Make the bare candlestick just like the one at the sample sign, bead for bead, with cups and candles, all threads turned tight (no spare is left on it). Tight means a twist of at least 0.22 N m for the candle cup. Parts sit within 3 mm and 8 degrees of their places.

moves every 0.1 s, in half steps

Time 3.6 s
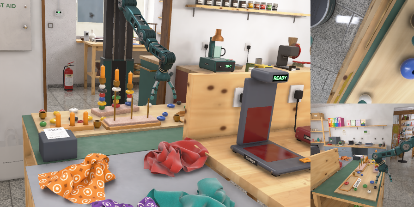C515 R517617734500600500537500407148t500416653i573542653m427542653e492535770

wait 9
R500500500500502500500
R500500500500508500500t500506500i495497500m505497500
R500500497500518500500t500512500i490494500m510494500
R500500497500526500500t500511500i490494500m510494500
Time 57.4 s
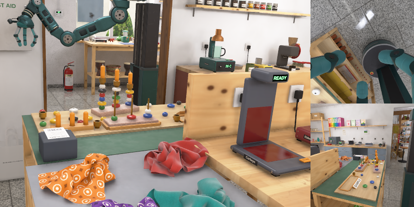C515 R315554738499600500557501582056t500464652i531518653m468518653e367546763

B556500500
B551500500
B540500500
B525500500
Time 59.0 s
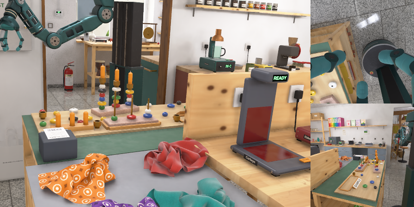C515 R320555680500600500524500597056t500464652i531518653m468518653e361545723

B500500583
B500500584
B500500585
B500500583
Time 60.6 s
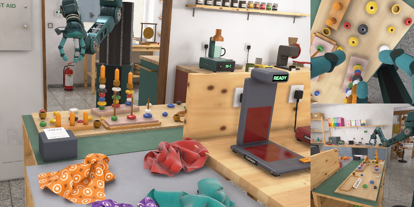C515 R412555628500600500456500590056t500464652i531518653m468518653e416545688

hold
hold
hold
hold
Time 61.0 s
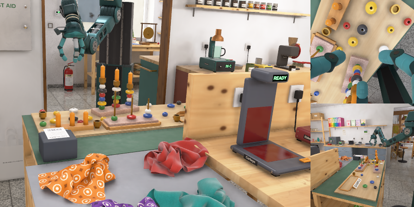C515 R411555628500600500456500590056t500464652i531518653m468518653e416545688

R477492484500504500500
R451488466500506500500
R431504452500508500500
R427534450500510500500
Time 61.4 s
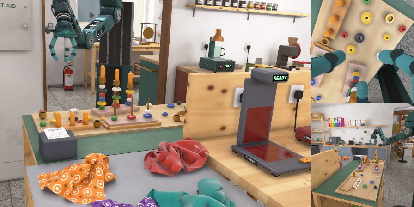C515 R401555621500600500461500592056t500464652i531518653m468518653e411539686

R440566460500508500500
R462590474499506502500
R482604488
R492608494499504502500
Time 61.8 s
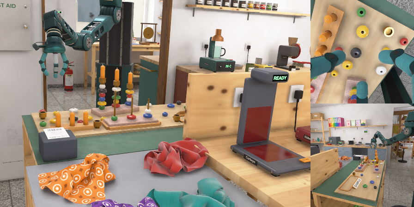C515 R394574616500600501464499593056t500464652i531518653m468518653e408541688

R497610498
R500610500497504500500
R500610500
R500608500499502502500
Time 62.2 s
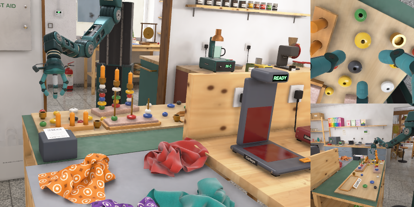C515 R393597616500600500466500594056t500464652i531518653m468518653e410551693

R500606500500502500500
R502600501500504500500
R500580500
R500560500
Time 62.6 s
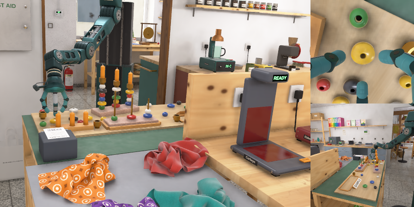C515 R393616616500600501468499595056t500464652i531518653m468518653e411553694

R500532500
hold
hold
hold
R498514499
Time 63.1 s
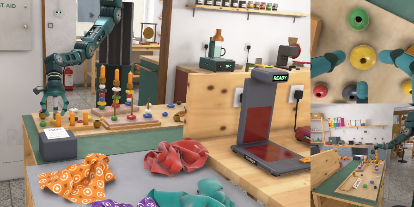C515 R393619616500600500468500595056t500464652i531518653m468518653e411553694

R497528500t500503500i497498500m503498500
R497532500t500505500i495497500m505497500
R498526499t500505500i495497500
R500516500t500505500i495497500m505497500
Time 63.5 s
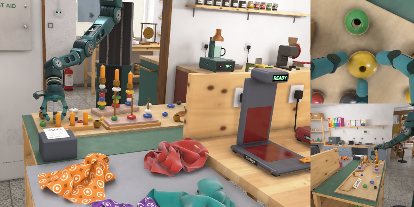C515 R393625616500600501468499595047t500468652i527516653m472516653e410549692

R500508500t500505500i495497500m505497500
Rt500505500i498499500m505497500
R500502500t500501500i497498499m502499500
Rt500507497i489494495m510494496
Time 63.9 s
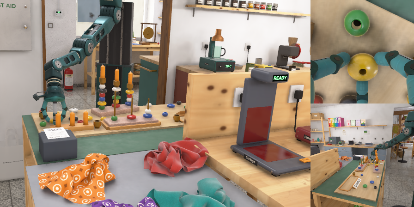C515 R393625616500600500468500595041t500471653i525515653m475514653e410548692

Rt500514494i481489491m518490491
Rt500513495i483490492m516491492
hold
hold
R500496500i484491493m516491493
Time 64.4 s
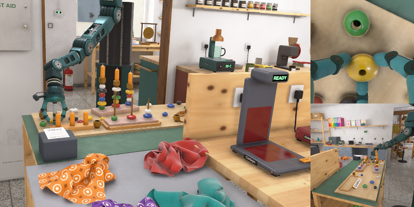C515 R393626616500600500468500595039t500472652i524514652m476514652e410548692

R502488501
R506462499500494500500
R516436500500488500500
R533420501499478502500i483490492m517490492
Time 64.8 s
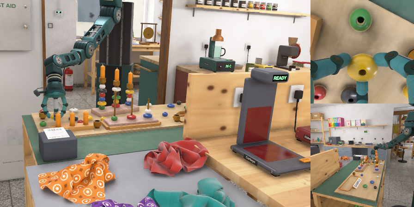C515 R394619616500600500464500593039t500472652i524514652m476514652e411553694

R553422504500470500500t500514494i481489491m519489491
R566434504501464498500t500516493i479488489m521488489
R570444502501464498500t500517493i478487489m522487489
R572454503501462498500
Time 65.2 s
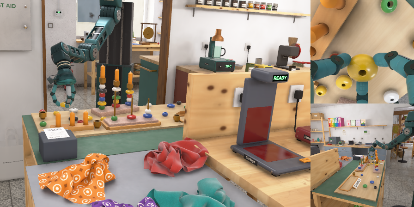C515 R405606617500600500446500584038t500473652i523514652m476514652e416555694

R572460503500462500500
R572462503500464500500
R572464503501464498500
R570464502501464498500
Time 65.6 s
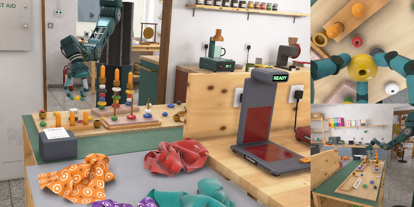C515 R420597617500600499426500567038t500473652i523513652m476514652e421554692

R570464502501464498500
R569466504500464500500
R569466504500464500500
R569466504500462500500
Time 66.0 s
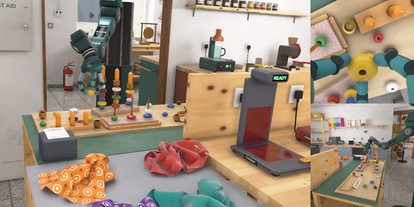C515 R436589618500600499409500542038t500473652i523513652m476514652e427551689

R569466504501462498500
R567466502501464498500
R567468502501464498500
R569472504500464500500
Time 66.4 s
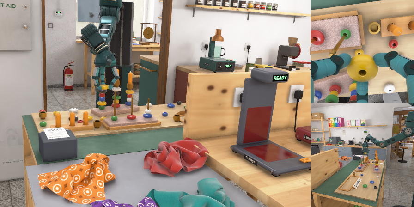C515 R451582619500600500401500516038t500473652i523513652m476514652e434544685

R566478504500464500500
R549496503500474500500
R527514501501484498500
R510514500
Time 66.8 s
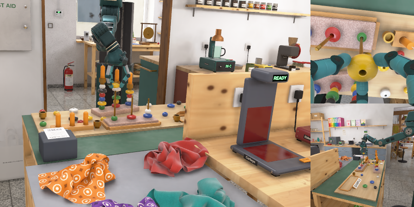C515 R461580619500600500400500498038t500473652i523513652m476514652e440540683

R502504501500498500500
hold
hold
R500500500
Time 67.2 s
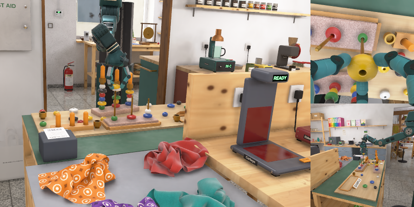C515 R461582619500600500400500495038t500473652i523513652m476514652e440540683

hold
R498502499i478489489m523487488
R500508497i478489489
R501514498i478489489
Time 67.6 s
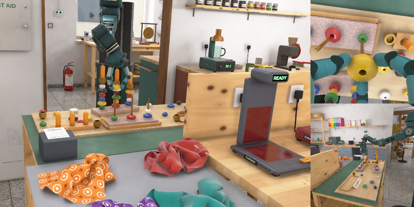C515 R461582619500600500400500496038t500473652i523513652m476514652e440540683

R503518500i478489489
R502524501i478489489
R500530500i478489489
R500546500i478489489
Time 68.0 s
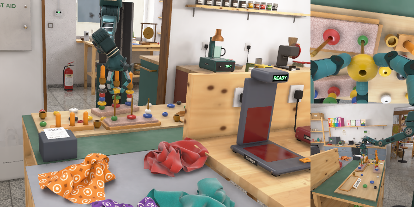C515 R462587619500600500400500495038t500473652i523513652m476514652e440541683

R500570500i478489489
R500588500i478489489
R500592500i478489490
R500574500i478489490
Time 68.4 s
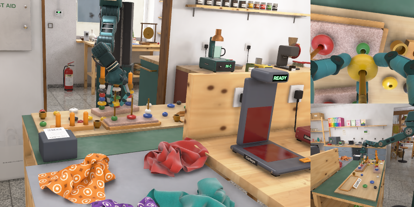C515 R462604619500600500400500496038t500473652i523513652m476514652e440543684

R498542499i478489490
R498514499t500508497i488494496m512493495
R500504500t500499500i499500500m501500500
Ri501500500m499500500
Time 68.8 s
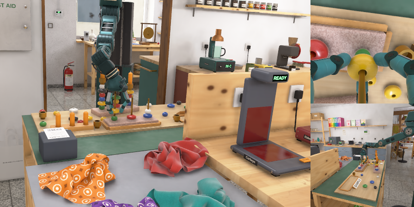C515 R461610619500600500400500496040t500472652i524514653m475514652e440541683

Rt500499500i501501500m499501500
R500500500t500499500i501501500m499501500
Rt500498500i502501500m498501500
Rt500494500i505503499m495503499
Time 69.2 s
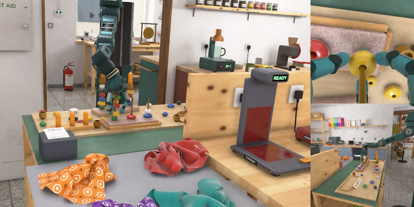C515 R462610619500600500400500496044t500470652i526515653m473515653e440541683

hold
Ri504502500m497502500
R500490500
R500462500500502500500
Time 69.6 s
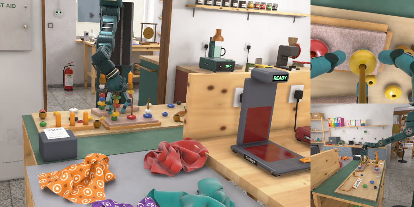C515 R461610619500600500400500495055t500465652i531518652m469518652e440542684

R500430500500506500500
R500406500500508500500
R496396502500508500500
R482398506500510500500
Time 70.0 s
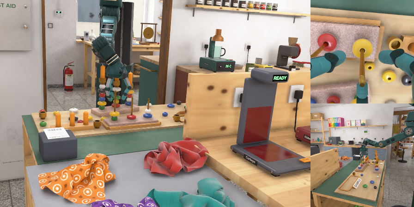C515 R461595619500600499400500500055t500464652i531518653m469518653e440544685

R462416513502516501500
R432452525503524500500
R408486532501528498500t500503500i496498500m503498500
R396506537500530500500t500504500i495497500m504497500
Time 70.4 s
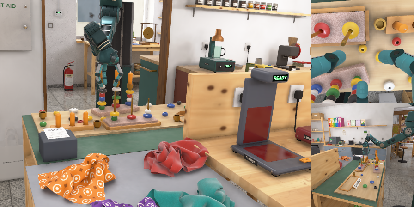C515 R449580624500600499401501516054t500465652i530517653m469518653e433549687

R396514537502532501500t500504500m504497500
R399516537502532501500t500504500i497498500m504498500
R400518535502530501500t500503499i495497498m505497498
R400518535502530501500t500499500i499500500m501500500
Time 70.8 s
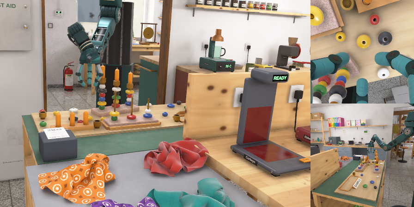C515 R427583631500600499407500538042t500470652i525514652m475515652e422558695

R399520537502530501500t500501500i497498499m503498499
R397524536500530500500t500507498i492495497m508495497
R401530534500530500500t500512496i486492494m514492494
R407540533500530500500t500499501i504502501m497502501
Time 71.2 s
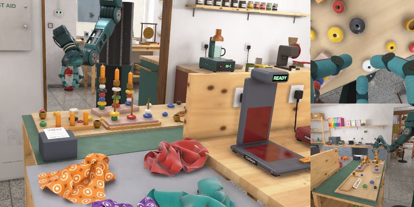C515 R408587638500600499416501555030t500474651i519511650m480511650e412563702

R414552531502530501500
R424568529502526501500m491505504
R437580521500522500500
R459592513499516502500i501501501
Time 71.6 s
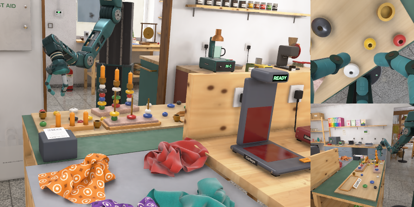C515 R390602645501600500430500572040t500471652i525514652m476514652e407569711

R478592508499510502500
R492578504
R499554502
R502526501
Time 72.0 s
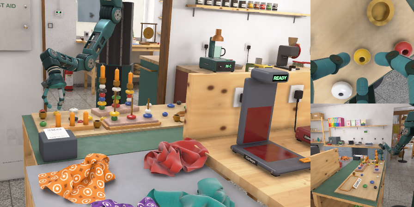C515 R387617646500600500434500575041t500471652i525514653m475514652e408572715

hold
R501500498
R501500498
hold
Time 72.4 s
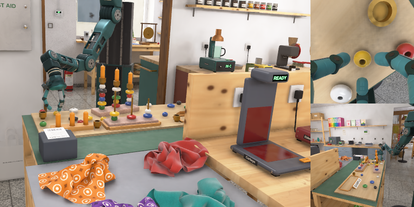C515 R387619646500600500434500575041t500471652i525514653m475514652e408572715

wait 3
R500498500
hold
hold
R501514498
R501528498t500503500i497498500m502499500
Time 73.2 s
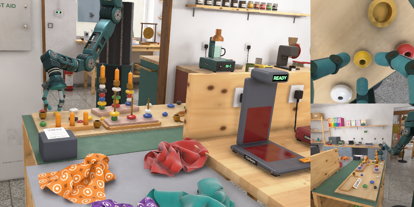C515 R387619646500600499434500575041t500471652i525514653m475514652e408572715

R500532500t500505500i495497500m504498500
R500526500t500505500
R500518500t500505500i495497500m504498500
R500510500t500505500i495497500m504498500
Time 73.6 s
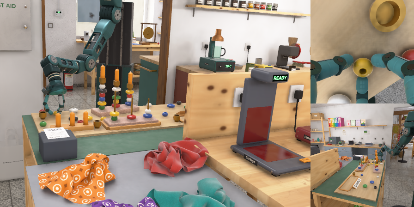C515 R387625645500600500434500575030t500477652i520512653m479512652e408573715

Rt500505500i495497500m504498500
R502502501t500501500i499499500m501500500
Rt500506497i491495495m509495496
Rt500513494i483490490m517490491
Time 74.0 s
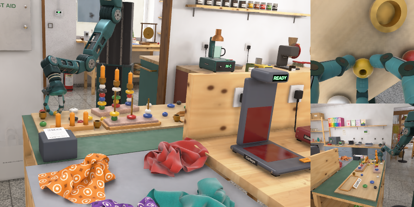C515 R387626645500600499434500575025t500480652i518510653m481511652e409573715

Rm516491492
Rt500511495
hold
R500496500t500511495m515491492
R500486500i483490491m516491492
R500458500t500512494m516491491
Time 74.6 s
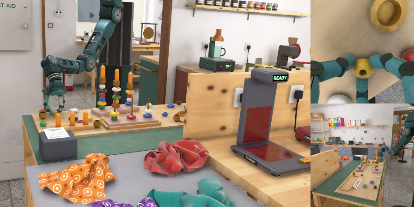C515 R387625646500600500434500575024t500481652i518510652m481511652e409573716

R503428500500498500500i482490490m517491491
R515406497500494500500
R533398493500488500500t500514493i479488488m519489489
R557406489502480501500t500515493i478487487m521489489
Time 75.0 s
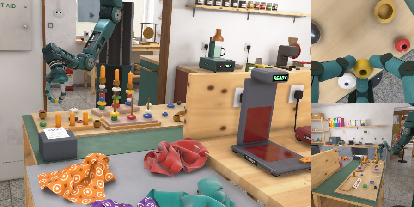C515 R390607645500600499430501572024t500481652i518510652m482511652e408571713

R578422486503472500500
R593440482501468498500
R602454481501466498500
R607466481500464500500
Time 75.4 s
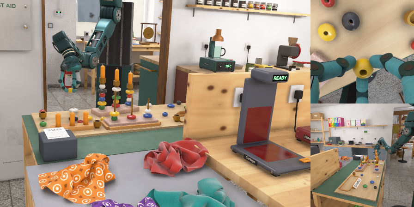C515 R409593642500600500416500555024t500481652i518510652m482510652e414567706

R610476481500462500500
R607482481494464501500
R605484481490466500500
R606484482493466499500
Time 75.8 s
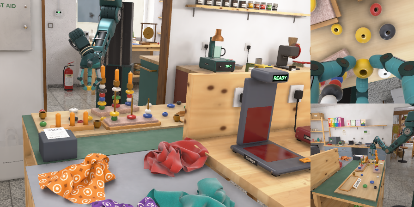C515 R431589637499600496405501531024t500481652i518510652m482510652e425566701

R610484481498464499500
R611484479500464500500
R611484479500464500500
R609484479503464500500
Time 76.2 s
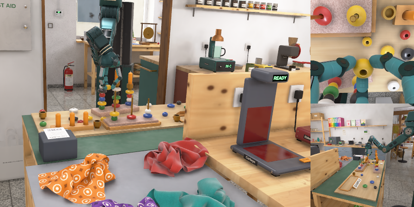C515 R454586633500600495400500505024t500481652i518510652m482510652e436560695

R606486480507466501500
R602490481507468501500
R595496484504470501500m521489489
R566510488501478498500m521490489
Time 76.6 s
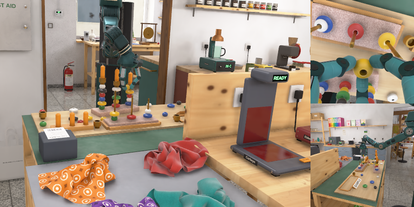C515 R476584629499600500402500482024t500481652i518510652m482510652e448548688

R536522493500488500500m521490489
R512520497498494499500m521490489
R501506498498498499500m521490489
R497500500m521490489
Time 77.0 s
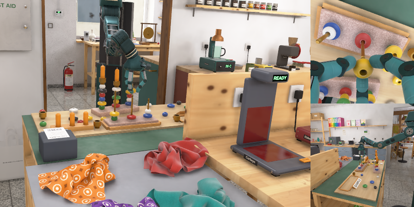C515 R481587628500600500403500475024t500481652i518510652m482510652e451545687

Rm521490489
Rm521490489
R500506500m521490489
R500512500m521490489
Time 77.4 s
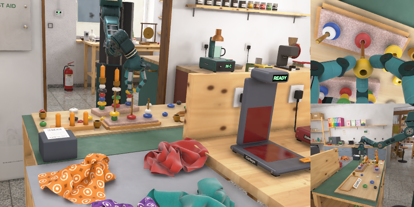C515 R481588629500600500403500476024t500481652i518510652m482510652e451546687

R499518502m521490489
R499522502m521490489
R499526502m521490489
R500534500m521490489
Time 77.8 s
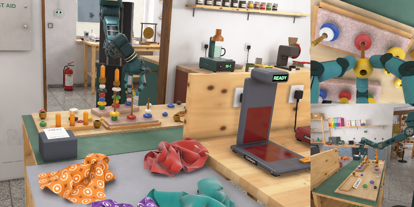C515 R481592629500600500403500476024t500481652i518510652m482510652e451547688

R501554498m521490489
R500574500m521490489
R500584500m521490489
R500580500m521490489
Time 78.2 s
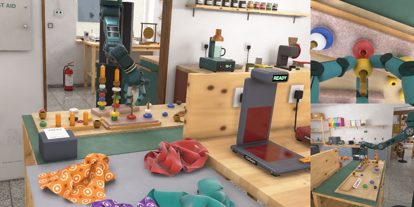C515 R481606629500600500403500476024t500481652i518510652m482510652e450549689

R500554500m521490489
R500524500t500511495i483490491m516493492
R500508500t500504499i494496498m506497498
Rt500499500i501500500m499500500
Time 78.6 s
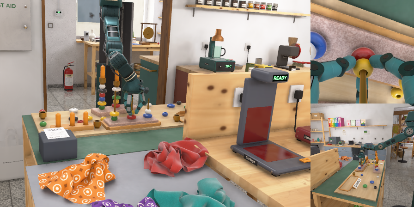C515 R481614629500600500403500476024t500481652i518510652m482511652e450549689

R500502500t500499500
Rt500498499i501501499m499501499
Rt500498500i502501500m498501500
Rt500494500i505503500m495503500
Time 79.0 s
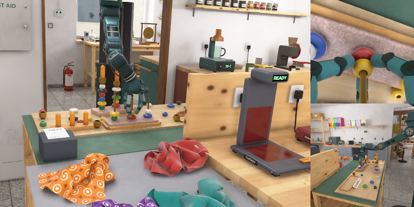C515 R481614629500600500403500476030t500478652i520512652m479512652e450549689

hold
Rm497502500
hold
R499500502t500499501
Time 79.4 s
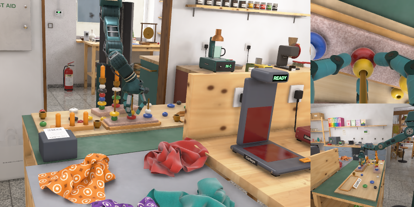C515 R481614629500600500403500476039t500473652i524514653m475514652e450549689

hold
Rt500499500
hold
hold
R500468500500502500500
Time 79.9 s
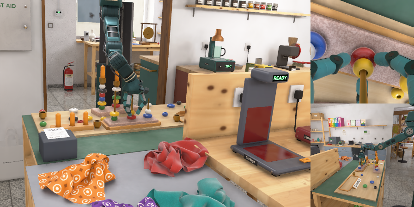C515 R481614629500600500403500476040t500472652i525514653m475514652e450549689

R500434500500506500500
R500408500500508500500
R502402504500508500500
R511402512500510500500
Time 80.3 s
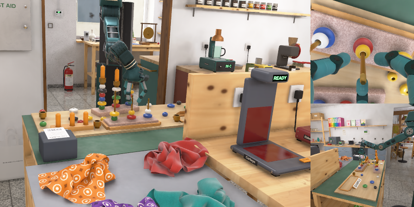C515 R481600629500600499402500480041t500472652i525514653m475514652e450550690

R526412526502510501500
R548436546502512501500
R565462562503514500500
R575482573503516500500
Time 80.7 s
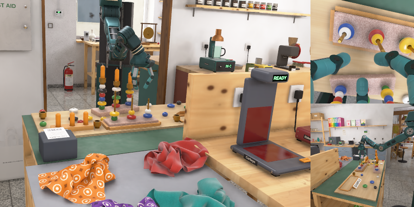C515 R488584636500600499401500488041t500472652i525514653m475514652e455554693

R577490574500516500500
R577496574500514500500
R577500574500514500500
R576510571500514500500
